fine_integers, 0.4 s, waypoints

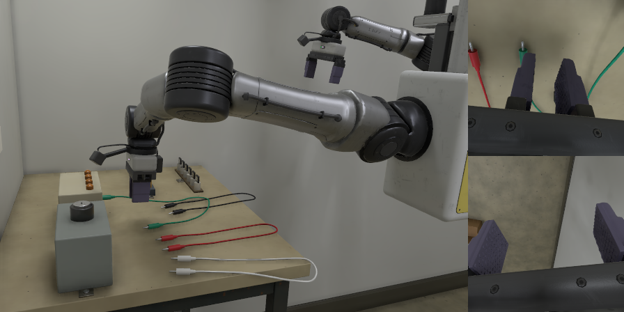R 504 59 357, 6 12 -99, 96 27 9, 94. L 324 648 78, 0 6 -100, 100 4 0, 25. Base. Camera -586 781 405, 90 -36 -24, -36 -93 5
50379,5906,35745,-18747,-24890,-2070,9400,32405,64811,7793,-21475,-22369,-607,2454,0,0,0

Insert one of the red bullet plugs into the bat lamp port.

50389,5916,35747,-18751,-24896,-2073,9400,22739,59052,7459,-20979,-22857,-584,2454,-1,-1,0
